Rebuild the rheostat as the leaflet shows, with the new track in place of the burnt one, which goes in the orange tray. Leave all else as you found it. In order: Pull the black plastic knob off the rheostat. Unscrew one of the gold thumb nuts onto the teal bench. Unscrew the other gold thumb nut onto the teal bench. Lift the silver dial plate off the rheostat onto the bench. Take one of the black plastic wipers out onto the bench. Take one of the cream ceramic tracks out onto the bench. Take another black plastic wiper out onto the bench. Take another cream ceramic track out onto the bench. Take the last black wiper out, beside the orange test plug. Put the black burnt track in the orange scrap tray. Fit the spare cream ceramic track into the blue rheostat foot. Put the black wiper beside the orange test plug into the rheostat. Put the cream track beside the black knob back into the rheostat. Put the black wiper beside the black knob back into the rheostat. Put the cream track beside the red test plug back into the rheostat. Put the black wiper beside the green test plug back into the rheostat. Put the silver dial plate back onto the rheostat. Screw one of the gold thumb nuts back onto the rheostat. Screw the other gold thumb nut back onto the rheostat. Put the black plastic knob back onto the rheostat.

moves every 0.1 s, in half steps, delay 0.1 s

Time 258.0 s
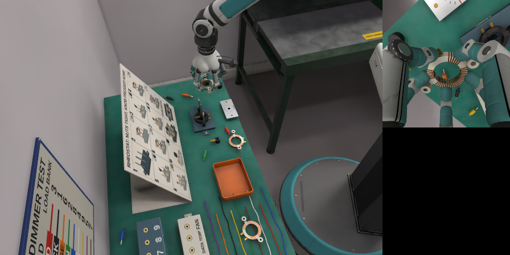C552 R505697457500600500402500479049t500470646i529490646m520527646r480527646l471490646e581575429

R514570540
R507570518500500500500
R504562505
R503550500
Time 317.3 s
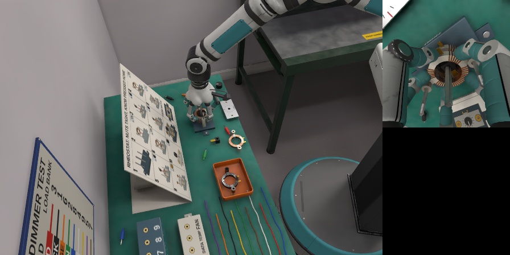C552 R496712429500600501402500480049t500470646i530490646m520528646r481527646l472490647e573583416

hold
Rt500509496i488503495m492491496r508491496l513504495
Rt500503499i496501499m497497499r503497499l505501499
Rt500499500i501500500m501500500r500501500l500499500
Rl499500500
Rt500499500i501500500m500501500r500500499
Rt500499500i501500500m500501500r500501500l499500500
R501500502t500497500i503499500m501502500r498502500l498499500
Rt500491500i507498500m504506500r496506500l492497499
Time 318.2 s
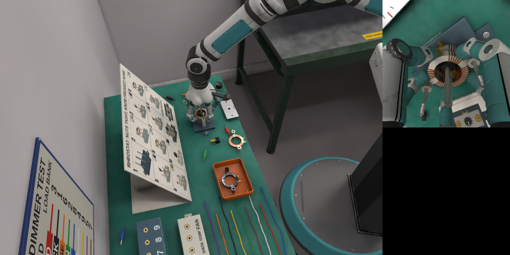C552 R496712429500600501402501480053t500468646i532489647m522530646r479528646l470490647e573583416

Rt500486500i510497500m506508500r494508500l488496499
Rt500484500i511497500m507510500r493509500l487496500
Rt500492500m505506500r496506500
Ri504499500m502503500r498502500l496499500
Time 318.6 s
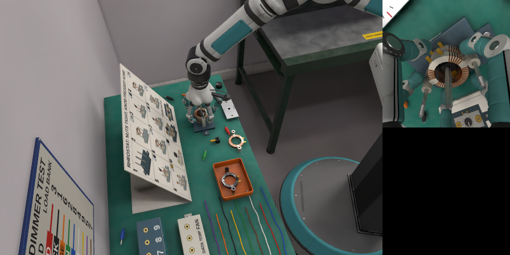C552 R496712429500600501402501480074t500455646i541486647m527537646r474536646l460486646e573583416

R503494500t500501500m500499500
R503480500m499498500
R501460502
R501444502
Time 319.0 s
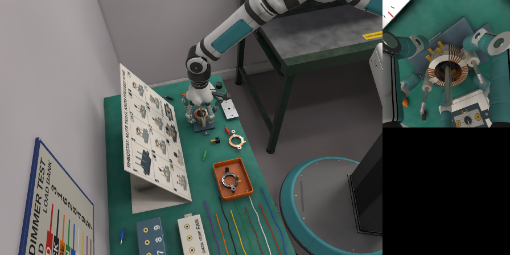C552 R496709429500600501402500480079t500453646i544485647m528539646r472538646l456485647e574581415

R503436500
R503442500
R503456500
R503478503
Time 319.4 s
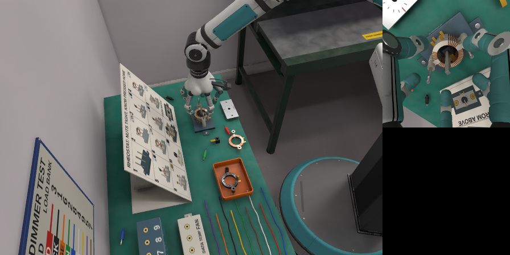C552 R496698429500600501402500480078t500453646i544485647m528538646r472538646l456485647e577575415

hold
hold
hold
R504488515t500501500i498501500m499499500r501499500l501501500
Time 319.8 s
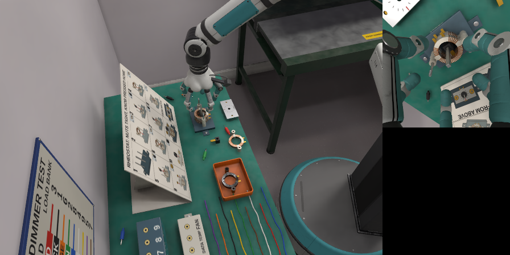C552 R496695430500600501402501480078t500453646i544485647m528538646r472538646l456485647e578573415

R506480536t500505500i495502500m497496500r503496500l505502500
R509480562t500508500i492503500m495494500r505494500l508503500
R510486582t500510500i490503500m494492500r506492500l510503500
R512492594t500511500i489504500m493491500r507491500l511503500
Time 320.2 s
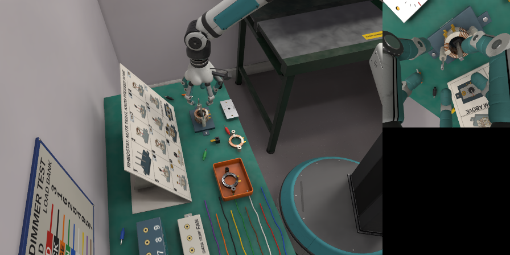C552 R497693437500600501402500480070t500457646i540487647m526535646r474535646l459487647e580572418

R514498597t500511500i489504500m493491500r507491500l511504500
R514500597500498500500t500511500i489504500m493491500r507491500l511504500
R511500596t500506501i498500500m497495500r503495500l505502500
R512510594t500504499i493502498m496495498r504495498l506502498
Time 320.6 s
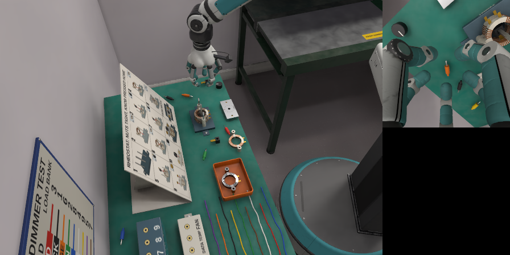C552 R500692458500600500402500479044t500471646i528491647m518525647r482525647l472491647e581575428

R512524588t500501500i498500500m499499500r501499500l501500500
R511538571t500504500i496501500m498497500r502497500l504501500
R506548549500500503500
R503548526t500504499i495502498m497496498r503496498l505502498
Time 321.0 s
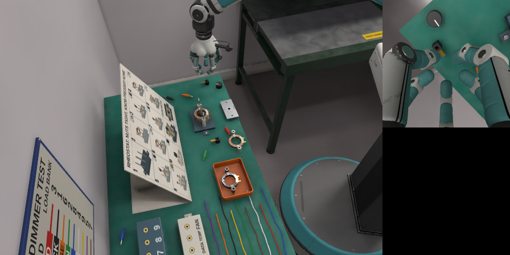C552 R502697476501600500402501479036t500475646i524492646m515521646r485521646l476492646e581582437

R503538510t500501500i499501500m500499500r500499500l501500500
R503520503m499499500r501499500
Rm500500501r500500501
hold
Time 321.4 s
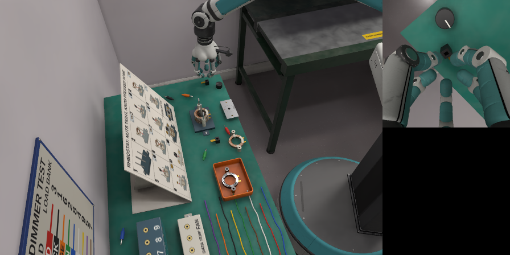C552 R502706480500600500402500479030t500477646i522493646m514519646r486519646l479493646e579588440

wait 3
R503498497
R502498496
hold
hold
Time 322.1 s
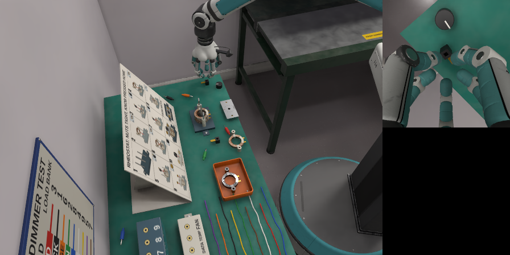C552 R502706480499600500402499479030t500477647i522493646m514519646r486519646l478493646e579588440

hold
R503516500
R504532502500504500500
R504540502
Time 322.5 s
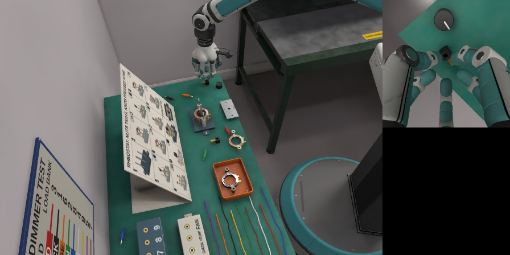C552 R503708480500600500402500479030t500477647i522493646m514519646r486519646l478493646e579589440

R503536500500504500500
R504530499
R502520499
R502510499
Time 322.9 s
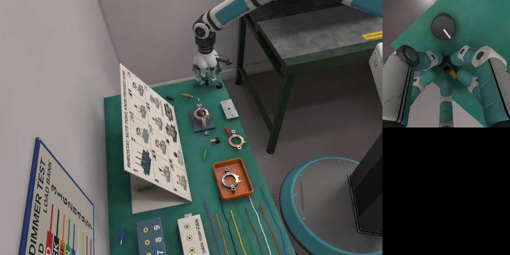C552 R503717480500600500402500482030t500477647i522493646m514519646r486519646l478493646e577596441

hold
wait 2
Rt500504500i497501500m498498500r502498500l503501500
Rt500505500i495501500m497497500r503497500l504502500
Rt500505500m497496500r503496500l505502500
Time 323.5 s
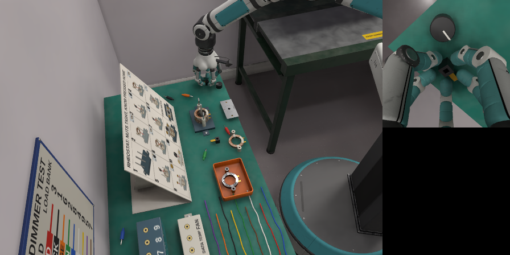C552 R503717480500600500402500482029t500478647i522493647m513518646r487518646l479493647e577596441

Rt500505500i495501500m497496500r503496500l505502500
Rt500505500i495502500m497496500r503496500l505501500
Rt500505500i495502500m497496500r503496500l505501500
Rt500501500i495502500m497496500r503496500l505502500
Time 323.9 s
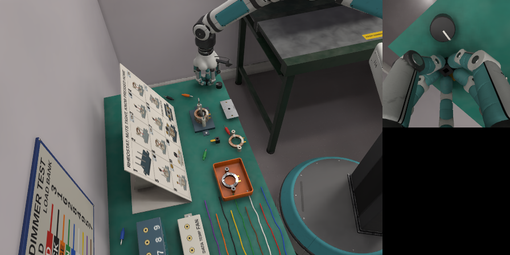C552 R503717480500600500402500482017t500485647i515495647m510514647r490514647l485495647e577596441

Rt500502499i498501499m499498499r501498499l502501499
Rt500506497i494502496m496494496r504494496l506502496
Rt500509495i489503493m493491493r507491493l510503493
Rt500510494i487504492m492489492r508489492l512504492
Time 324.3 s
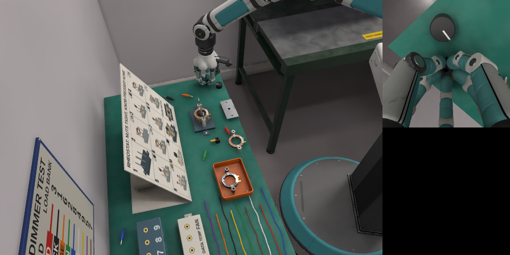C552 R503717480500600500402500482015t500486647i514496647m509513647r491513647l486496646e577596441

R503496500i488504493
R503482500t500509495l511503494
R500464500
R502440499
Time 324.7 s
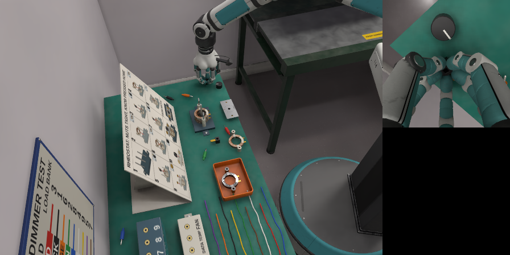C552 R503715480500600500402500482014t500486647i513496646m509512646r491512646l487496646e578595441

R502422493
R498414476
R496418454500498500500
R493440431
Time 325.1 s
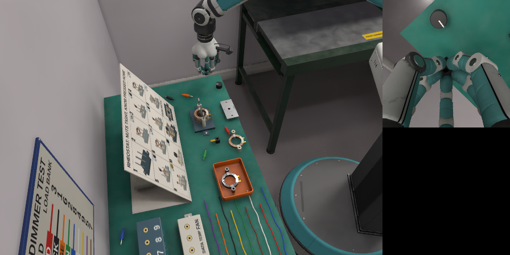C552 R502698476499600500402499482014t500486647i513496646m509512646r491512646l487496646e580584438

R490462412
R489482404499498498500
R489492404
R490498402
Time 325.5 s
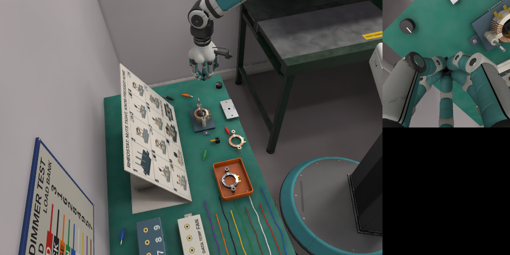C552 R500692457500600500402500480014t500486647i513496646m509512646r491512646l487496646e581575429

R491498404
R492498411500498500500
R492498421i488502494m493490494l511502494
R495498440
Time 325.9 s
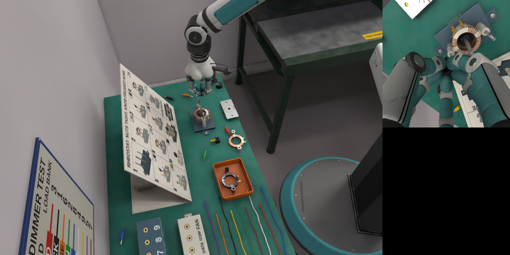C552 R497692437500600501402500479014t500486647i513496646m509512646r491512646l487496646e580572419

R497498458
R499498480
hold
hold
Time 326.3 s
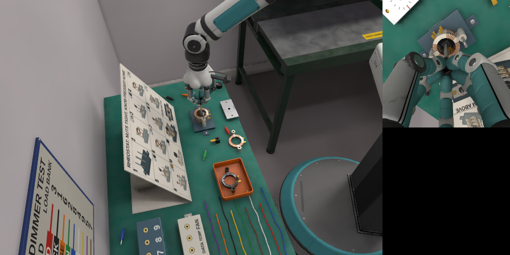C552 R496692429500600500402500479014t500486647i513495647m509512647r491512646l487495646e579571414

hold
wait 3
R503498503
hold
hold
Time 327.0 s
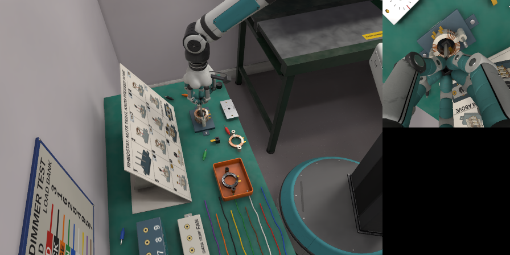C552 R496692429500600500402500479014t500486647i513495647m509512647r491512646l487495646e579571414

hold
R502502499501502504500
R502504499501506507500
R502506499499504506500
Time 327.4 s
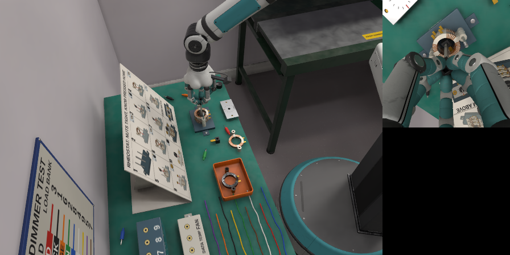C552 R496692429498600501402498481014t500486647i513495647m509512647r491512646l487495646e580571414

R503508500i488503493r506490494
R503508503
R503504503
R503504500
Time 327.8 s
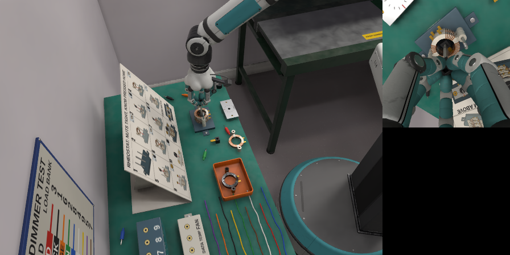C552 R496694429497600500402497482014t500486647i513496646m509512647r491512646l487495646e579571415

R503504500
hold
hold
hold
